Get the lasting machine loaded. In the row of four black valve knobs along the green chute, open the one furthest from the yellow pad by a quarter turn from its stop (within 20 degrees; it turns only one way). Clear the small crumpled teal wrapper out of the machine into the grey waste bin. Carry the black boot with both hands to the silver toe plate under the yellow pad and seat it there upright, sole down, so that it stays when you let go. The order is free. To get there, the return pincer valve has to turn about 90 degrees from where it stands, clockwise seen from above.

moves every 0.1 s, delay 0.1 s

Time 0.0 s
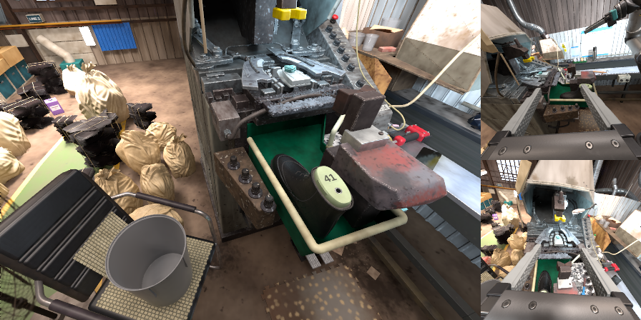C542 R556491323486535593599496517080e611516256 L448507307584525549548508413080e391550245

hold
R500500501
R502499505500500502500
R504498512499499505500
R507497521498499508500e499509514
R509499531496499511500e497510518
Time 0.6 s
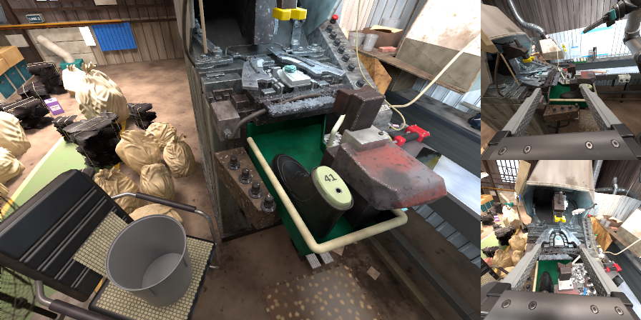C542 R556490325484535592598500517080e611518258 L448507307584525549548508413080e391550245

R511501539496499513500e496513525
R510507549494500514500e492518531
R508514557493500513500e487517536
R504524565491501512500e483516538
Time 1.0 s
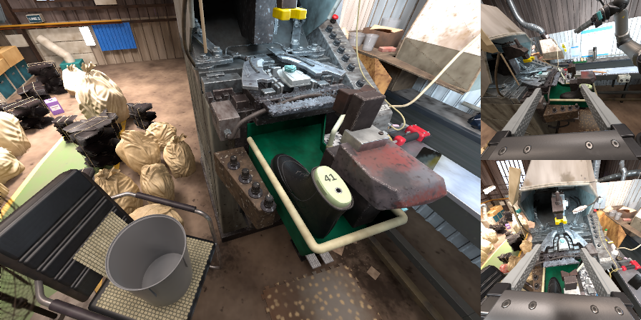C542 R560491341476538589597518518080e609523269 L448507307584525549548508413080e391550245

R499531569490502509500e479514540 Le500500500
R491540570489502506500e475511541
R484547569489502502500e471510541
R479552565489502498500e468506538 Le500500501
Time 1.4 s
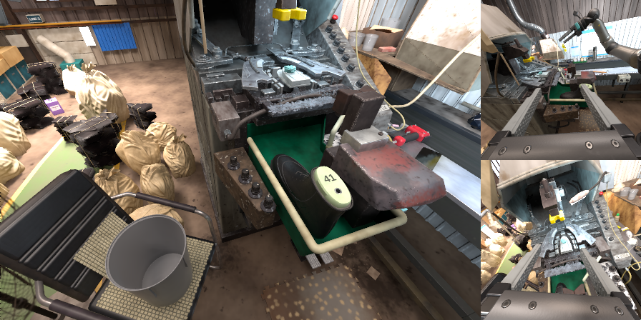C542 R559505370471548583593533513080e600530286 L448507307584525549548508413080e391550244

R475552558490503494500e466502536
R473549549491503491500e465500531
R474544541493502488500e465497528
R478538533494502487500e467496523
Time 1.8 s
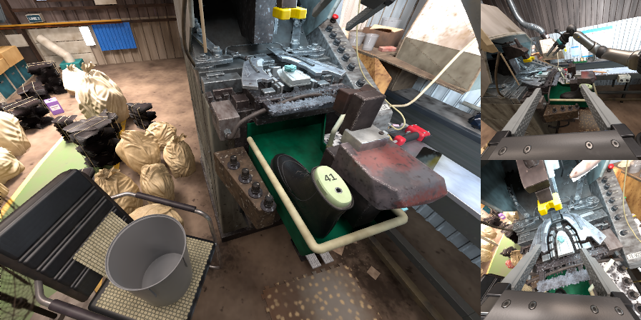C542 R548526395478563575596527505080e585531301 L448507307584525549548508413080e391550244

R482531527496502487500e470495518 Le500500500
R486523521498501488500e474494514
R491516515499501489500e479496510
R494510509499501492500e484498507
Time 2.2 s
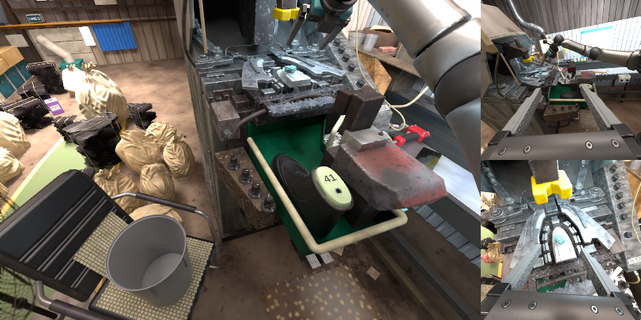C542 R540539407493570571600508502080e572529310 L448507307584525549548508413080e391550244

R496505505500500495500e493498502
R499502502
hold
hold
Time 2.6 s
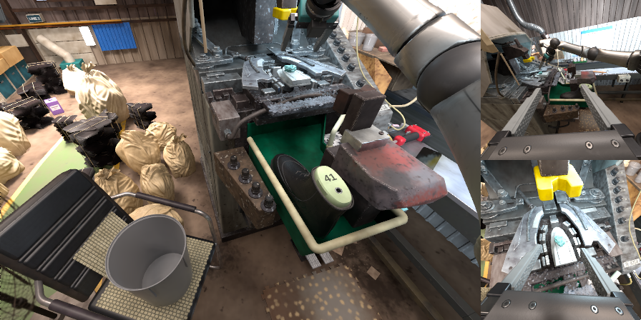C542 R539542410499571571600500501080e568527311 L448506307584525549548508413080e391550245

hold
R499502504
R499505509500500500497
R499511515
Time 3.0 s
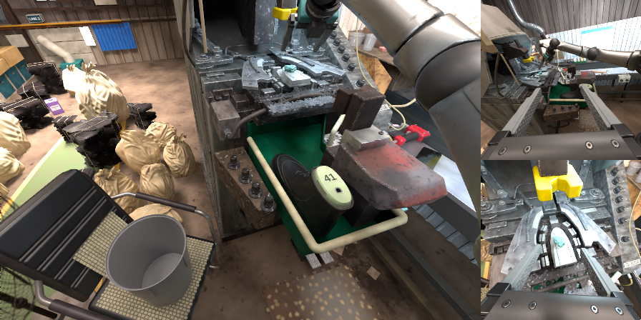C542 R539542411499571571600500501079e567527312 L448506307584525549548508413080e391550245

R499517519500500500497
R499522519
R500525518500500500497
R500523515
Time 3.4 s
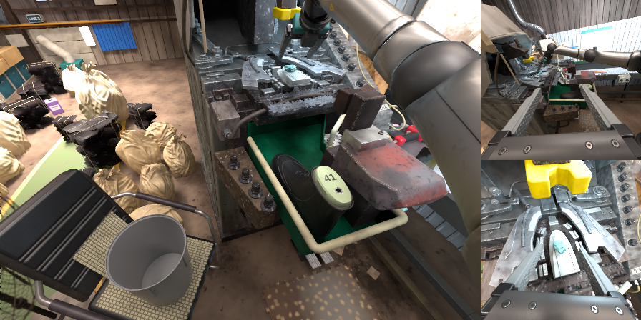C542 R538550418499571571600500502071e561528314 L448506307584525549548508413080e391550245

R500520513500500500497
R500516511
R500512509500501500497
R499508507
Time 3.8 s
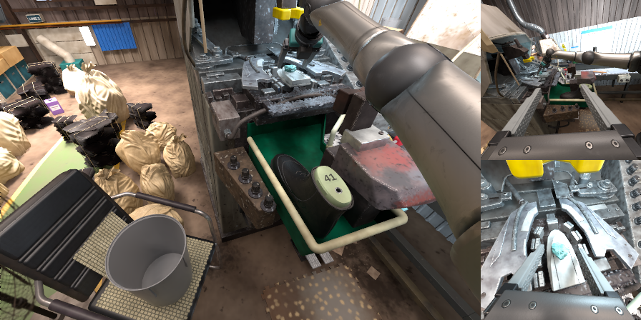C542 R538558424499571570600500502065e553529316 L448506307584525549548508413080e391550245

R499505504500500500497
R500503502
R500501501500500500497
R500500500
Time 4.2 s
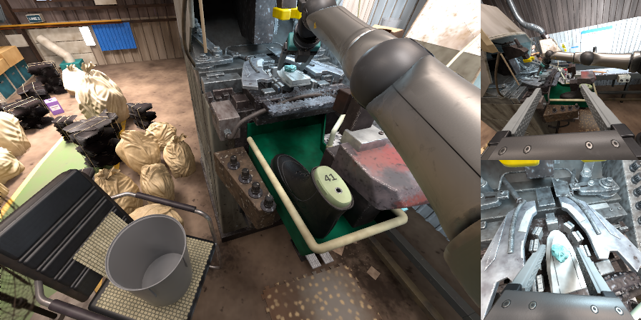C542 R538560425499571570600500501059e547528316 L448506307584525549548508413080e391550245

R500500500501500500497
hold
R501500500500500500497
hold
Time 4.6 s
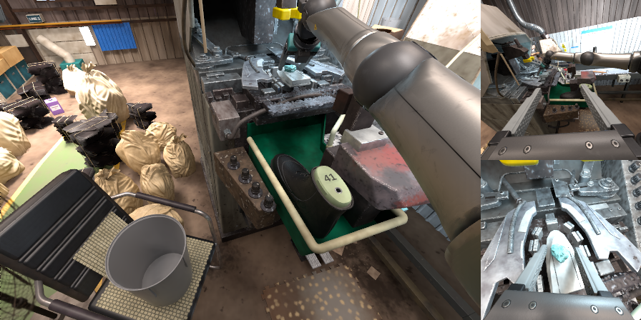C542 R538560425499570571600500501053e548528316 L448506307584525549548508413080e391550245

R499500500500500500497
hold
R500500500500500500497
R500500500
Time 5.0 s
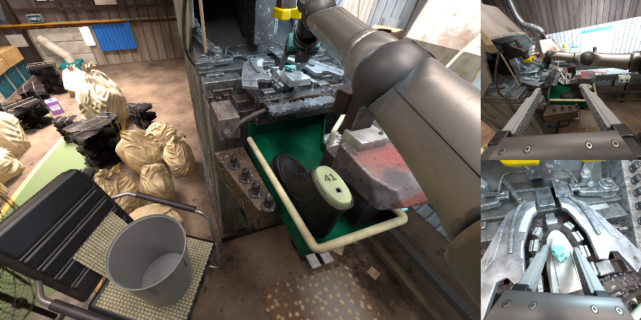C542 R538560425499570571600500501047e548528316 L448506307584525549548508413080e391550245

R500500500500500500497
hold
R500500500500500500497
hold
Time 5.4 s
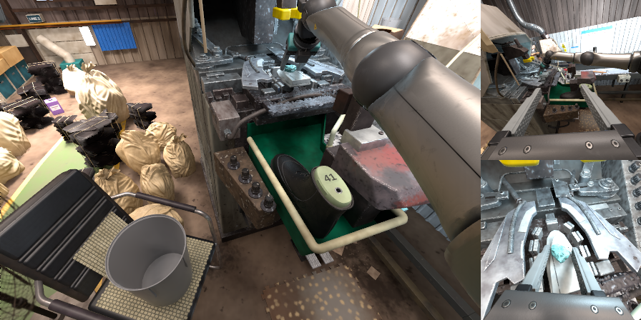C542 R538560425499570571600500501041e548528316 L448506307584525549548508413080e391550245

R500500500500500500497
hold
R500500500500500500497
hold
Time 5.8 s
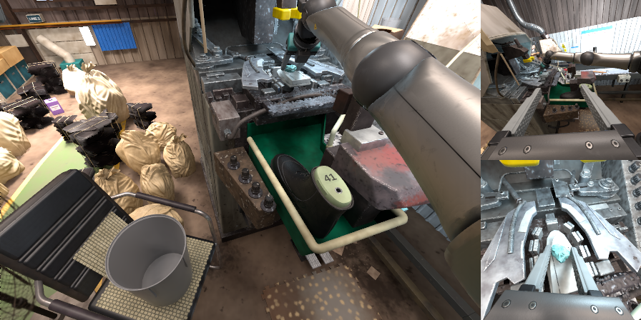C542 R538560425499570571600500501038e548528316 L448506307584525549548508413080e391550245

R500500500500500500497
R500497498
R500493497500500500497
R499489494
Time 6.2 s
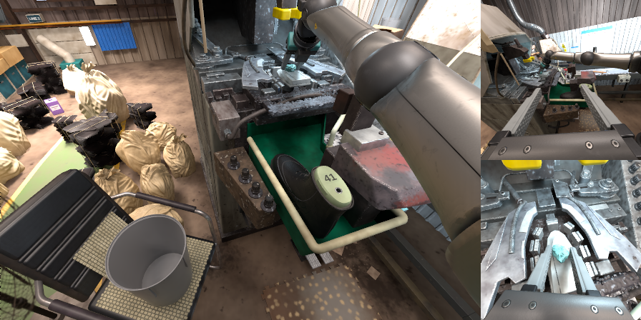C542 R538559425499570571600500501035e549528316 L448506307584525549548508413080e391550245

R497485490499499500497
R492485484498498500500
R487485480498497500500
R480488474496495499497
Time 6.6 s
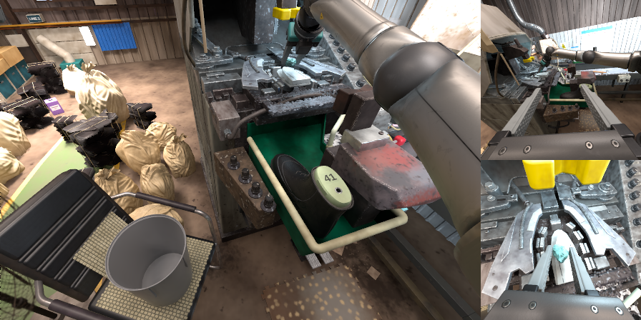C542 R536553420498572570600500503033e555528315 L448506307584525549548508413080e391550245

R474491469495494499500
R468495465494492499500
R464500462494491499500
R460503461493491499500
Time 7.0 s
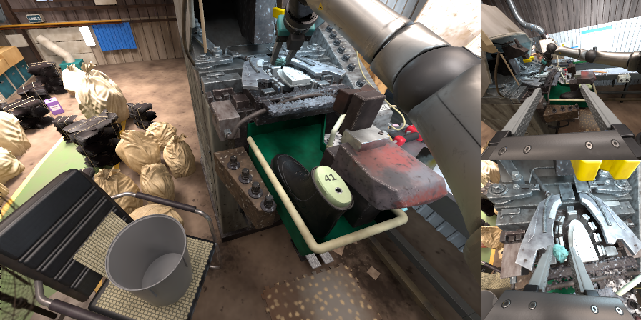C542 R524550406493576564599499513032e562529314 L448506307584525548548508413080e391550245

R459504460492491499500
R458505460492490499500
R460505460493490499500
R460507461493490499500
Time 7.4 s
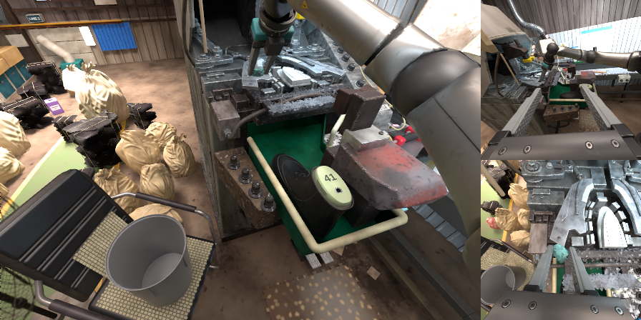C542 R507552389486583554597499526032e562530314 L448506307584525548548508413080e391550245

R459509462494490498500
R459512464495490498500
R460515465495490499500
R461520467496490499500
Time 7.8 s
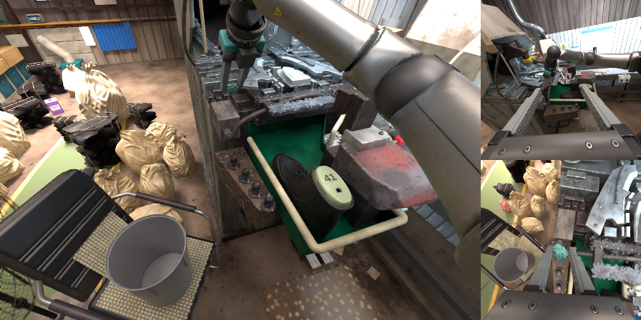C542 R490556373481587545592499540032e557532315 L448506307584525549548508413080e391550245

R461524469497490499500
R461527471498490500500
R461529472499490500500
R462529472499490500500
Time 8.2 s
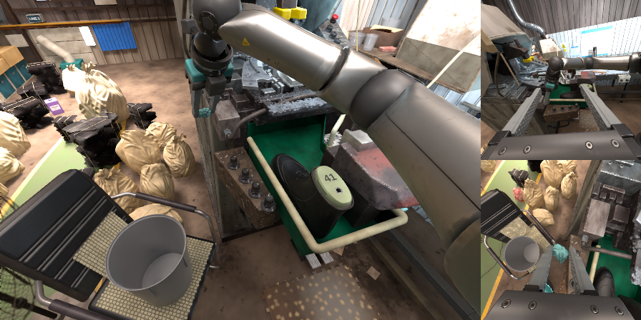C542 R473567359476589539585499553032e550537316 L448506307584525549548508413080e391550245

R462529472499490500500
R462530472499490500500
R461529472499490499500
R461529472499490499500
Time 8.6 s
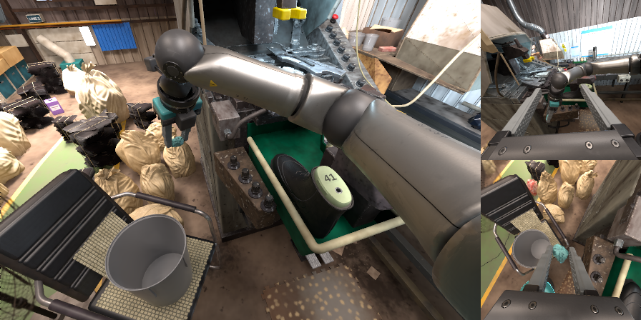C542 R457580347471590534576500565032e541543316 L448506307584525549548508413080e391550245

R462530473499490500500
R466532474499491500500
R469533476499492500500
R474537479500492500500
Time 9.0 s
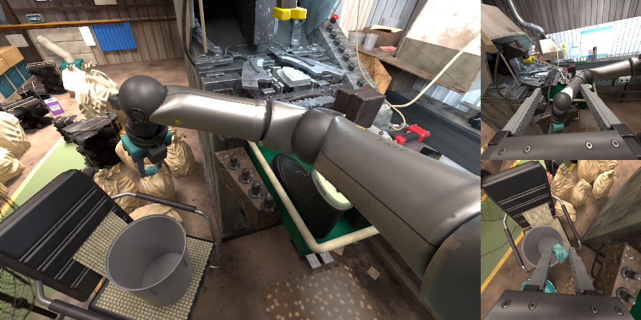C542 R441593335468590528566500575032e529549313 L448506307584525549548508413080e391550245

R479541482500493501500
R486545486500495501500
R491548488500496501500
R496551491501497501500
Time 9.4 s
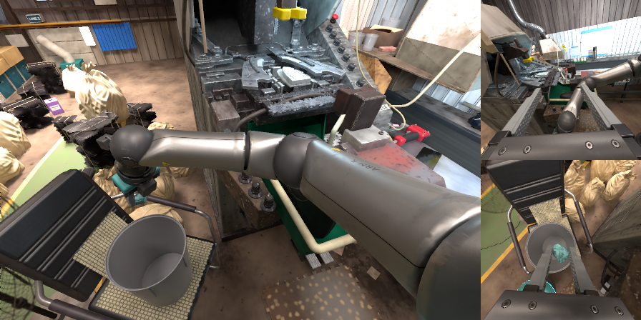C542 R433611328465590525559500581032e523558309 L448506307584525549548508413080e391550245

R500553493
R501555494501499501500
R501554494501498501500
R502555494501498501500
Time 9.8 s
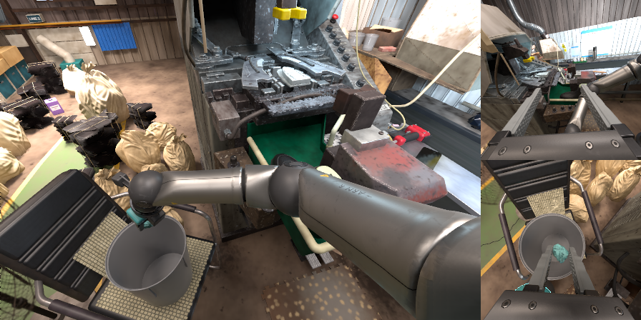C542 R433634325463590525556500583032e522568303 L448506307584525549548508413080e391550245

R501554493501498501500
R501550494
R501544494500499501500
R502537496500499501500
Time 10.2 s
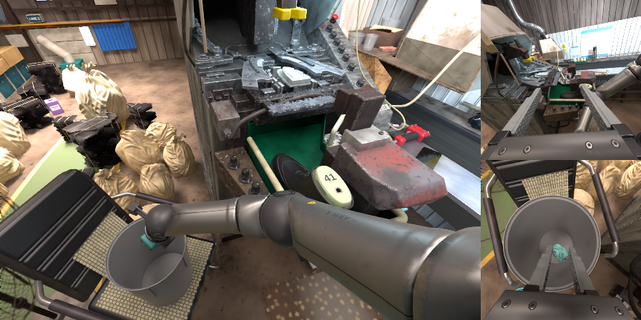C542 R433656323462589525554500584032e518577295 L448506307584525549548508413080e391550245

R502530496501499501500
R501520497
R500513498
R500506500
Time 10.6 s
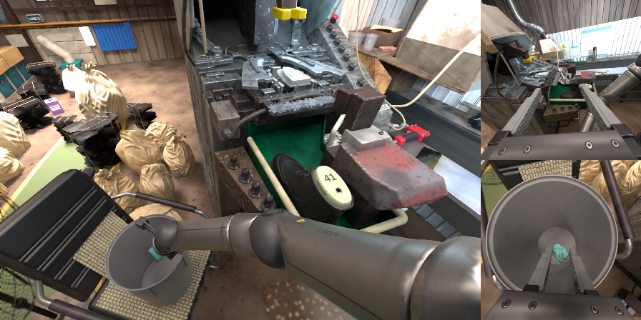C542 R433667322460588525553500585032e514581289 L448506307584525549548508413080e391550245

R500502500
hold
hold
R500500500500500500538
hold
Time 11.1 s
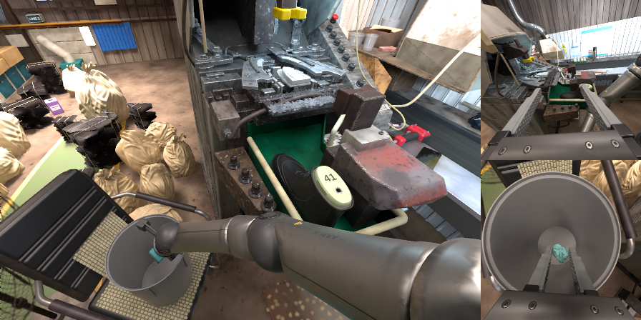C542 R433669321460588525553500585032e513581288 L448506307584525549548508413080e391550245

hold
hold
hold
hold
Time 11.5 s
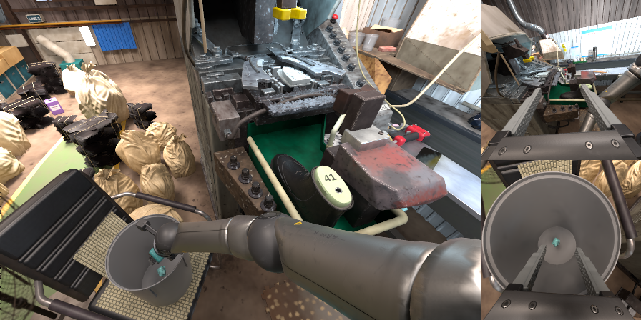C542 R433669321460588525553500585064e513581288 L448506307584525549548508413080e391550245

hold
hold
hold
hold
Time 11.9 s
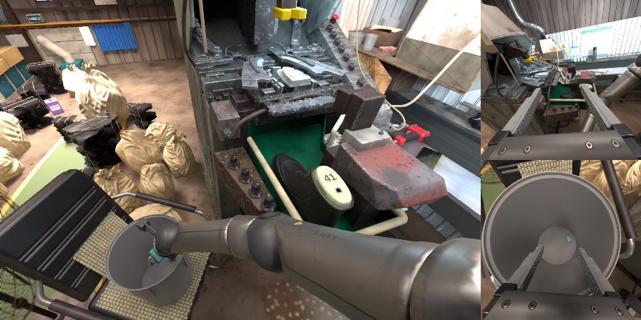C542 R433669321460588525553500585070e513581288 L448506307584525549548508413080e391550245

hold
hold
hold
R500495501
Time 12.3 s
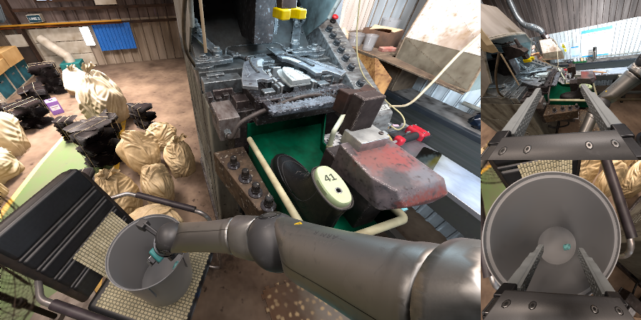C542 R433669321460588525553500585070e513581288 L448506307584525549548508413080e391550245

R499490501
R499482503
R499475503499501500500
R500467504499502499500
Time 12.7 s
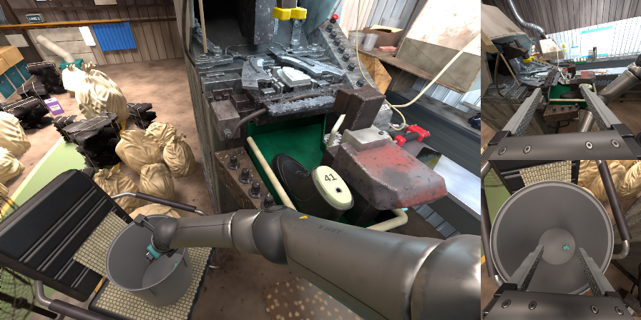C542 R433663322460588525553500585070e515580290 L448506307584525549548508413080e391550245

R499460504499502499500
R498454505499502499500
R499449506499502499500
R499447507500503499500
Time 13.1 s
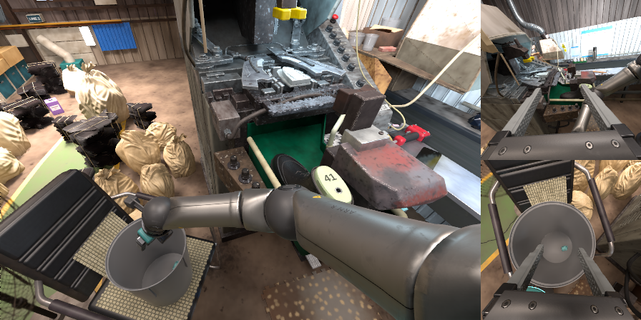C542 R433645324462589525556500583070e520575297 L448506307584525549548508413080e391550245

R499447506499503499500
R499448505499502499500
R499448506499502499500
R501449506499503499500
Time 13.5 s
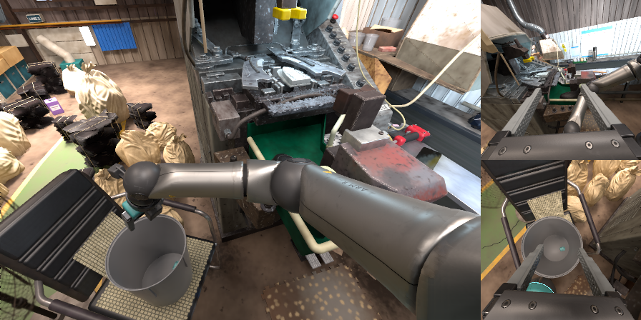C542 R433623326464590526559500581070e522567304 L448506307584525549548508413080e391550245

R503450506499503499500
R508453507499504499500
R514456509500505499500
R522460510500506500500
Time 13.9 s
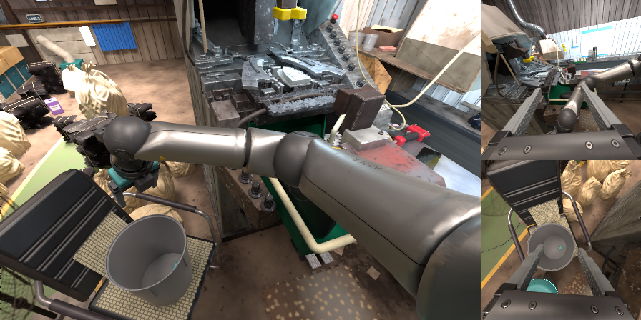C542 R435602329467591527564500577070e523557309 L448506307584525549548508413080e391550245

R528464511500507500500
R535467512500508500500 L502502500
R540470512500509499500 L503505501499499501496
R543472513500509499500 L507510502498498502500
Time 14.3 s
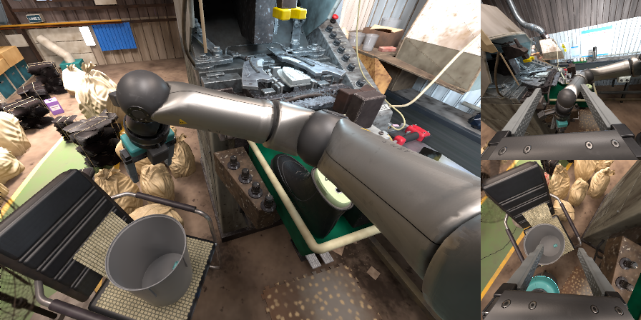C542 R448586334470590531572500570070e531550313 L448507307584525549548508413080e391550245

R544473513500509500500 L512515503497497502492
R545473513499510500500 L517523505496496503500
R545473513499510499500 L521529506495494504495
R544474512500509499500 L525535507494493505500
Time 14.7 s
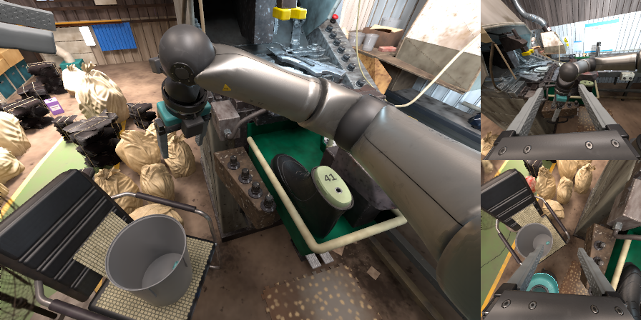C542 R467575339475591534581501558070e545545315 L454515309580531551553505415067e391552243

R544476511500509499500 L529540508493492505494
R546481508500508499500 L531542508493492506500
R546486505500507500500 L531543508492492506495
R547492500500506500500 L532543508492492506500
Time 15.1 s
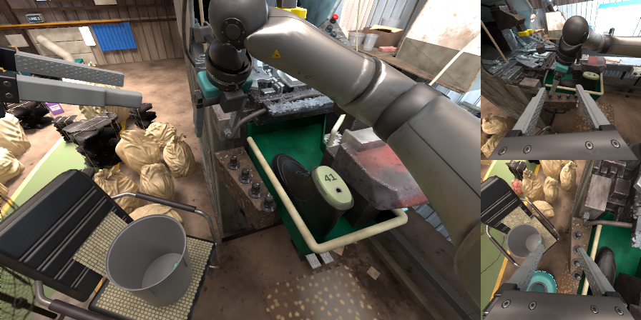C542 R487565344480591537588500548070e559540314 L466532312571543556562502421056e392555243

R547498496500506499500 L532543508493492506495
R549504493500505499500 L531543508493491506500
R549509490500504499500 L530543508492491506495e524515526
R550511488500503500500 L531543508492491506500
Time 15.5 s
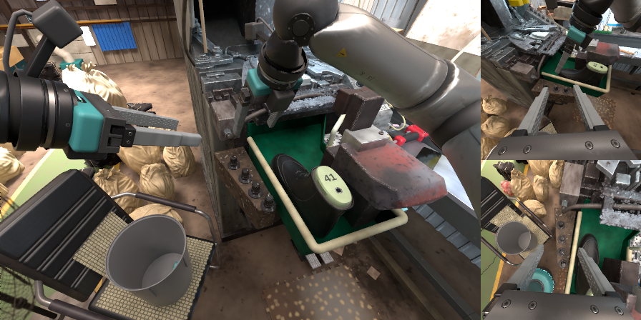C542 R507565342483591539591500541070e576539307 L480551315559555559571499430046e398558251

R549512487500503500500 L532543508492492506495
R545512487500503499500 L531542507493492506500
R540510489500503499500 L530543507493491506495
R534508491 L530544507492491506500
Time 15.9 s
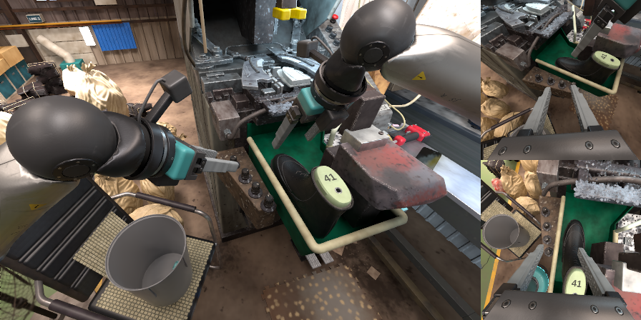C542 R528570337485591540593500536070e596538291 L494569318547567558579498439036e411565262

R527507493500502500500 L531543507492492506496
R519505495 L529539506493492506500
R512503497 L525535506494493505500
R506501499 L520529505495494504500
